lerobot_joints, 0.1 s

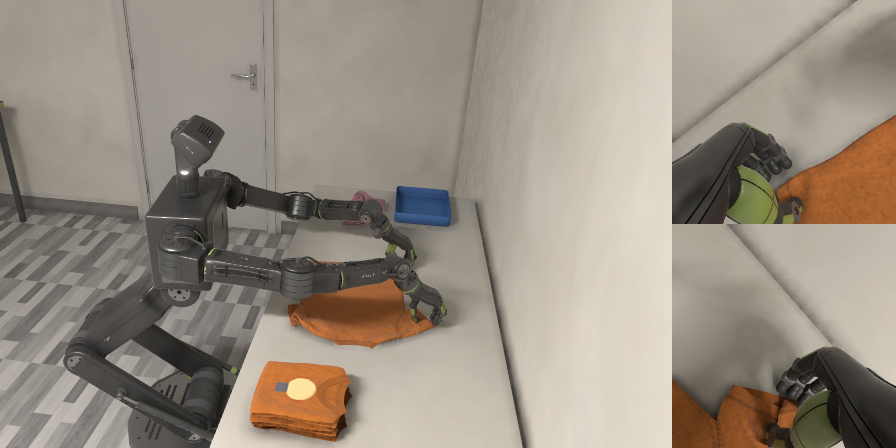R joints 88 13 -98 43 80 -46 24, 721 -108 796, 3 0 -100, 98 21 3, 35, tips 14 22 124, 21 71 125, 4 74 125, -12 70 122, -28 72 109. L joints 64 25 -51 72 37 -74 35, 666 175 796, 3 -1 -100, -100 0 -3, 34, tips 15 -24 124, 21 -71 125, 4 -73 125, -13 -70 122, -28 -72 109. Torso joints 278. Base. Camera 450 -1475 1827, 0 88 -47, 100 2 4
{"right_j1.pos": 88.3, "right_j2.pos": 13.1, "right_j3.pos": -98.5, "right_j4.pos": 43.0, "right_j5.pos": 80.3, "right_j6.pos": -46.3, "right_j7.pos": 24.0, "right_grip.pos": 37, "right_thumb_x.pos": 14.4, "right_thumb_y.pos": 22.1, "right_thumb_z.pos": 123.9, "right_index_x.pos": 21.0, "right_index_y.pos": 71.4, "right_index_z.pos": 125.2, "right_middle_x.pos": 4.0, "right_middle_y.pos": 73.7, "right_middle_z.pos": 125.1, "right_ring_x.pos": -12.3, "right_ring_y.pos": 70.2, "right_ring_z.pos": 121.9, "right_little_x.pos": -27.7, "right_little_y.pos": 71.8, "right_little_z.pos": 109.0, "left_j1.pos": 64.0, "left_j2.pos": 24.7, "left_j3.pos": -51.2, "left_j4.pos": 71.8, "left_j5.pos": 36.7, "left_j6.pos": -73.7, "left_j7.pos": 34.8, "left_grip.pos": 35, "left_thumb_x.pos": 14.9, "left_thumb_y.pos": -23.6, "left_thumb_z.pos": 123.7, "left_index_x.pos": 21.0, "left_index_y.pos": -71.1, "left_index_z.pos": 124.9, "left_middle_x.pos": 3.9, "left_middle_y.pos": -73.2, "left_middle_z.pos": 124.9, "left_ring_x.pos": -12.5, "left_ring_y.pos": -70.1, "left_ring_z.pos": 122.1, "left_little_x.pos": -27.7, "left_little_y.pos": -71.6, "left_little_z.pos": 109.3, "t1.pos": 278.4, "forward.pos": 0.0, "left.pos": 0.0, "turn_left.pos": 0.0}

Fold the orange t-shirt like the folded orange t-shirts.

{"right_j1.pos": 88.1, "right_j2.pos": 13.8, "right_j3.pos": -98.8, "right_j4.pos": 44.4, "right_j5.pos": 79.6, "right_j6.pos": -45.9, "right_j7.pos": 25.2, "right_grip.pos": 17, "right_thumb_x.pos": 16.8, "right_thumb_y.pos": 39.6, "right_thumb_z.pos": 119.5, "right_index_x.pos": 21.1, "right_index_y.pos": 62.2, "right_index_z.pos": 122.8, "right_middle_x.pos": 4.0, "right_middle_y.pos": 68.3, "right_middle_z.pos": 123.6, "right_ring_x.pos": -12.4, "right_ring_y.pos": 68.4, "right_ring_z.pos": 122.0, "right_little_x.pos": -27.7, "right_little_y.pos": 69.6, "right_little_z.pos": 109.0, "left_j1.pos": 63.5, "left_j2.pos": 24.9, "left_j3.pos": -51.3, "left_j4.pos": 72.3, "left_j5.pos": 36.4, "left_j6.pos": -73.5, "left_j7.pos": 35.2, "left_grip.pos": 22, "left_thumb_x.pos": 15.7, "left_thumb_y.pos": -29.7, "left_thumb_z.pos": 122.5, "left_index_x.pos": 21.0, "left_index_y.pos": -67.5, "left_index_z.pos": 124.0, "left_middle_x.pos": 3.9, "left_middle_y.pos": -71.5, "left_middle_z.pos": 124.4, "left_ring_x.pos": -12.6, "left_ring_y.pos": -67.8, "left_ring_z.pos": 121.1, "left_little_x.pos": -27.7, "left_little_y.pos": -69.7, "left_little_z.pos": 109.3, "t1.pos": 278.2, "forward.pos": 0.1, "left.pos": 0.0, "turn_left.pos": 0.0}
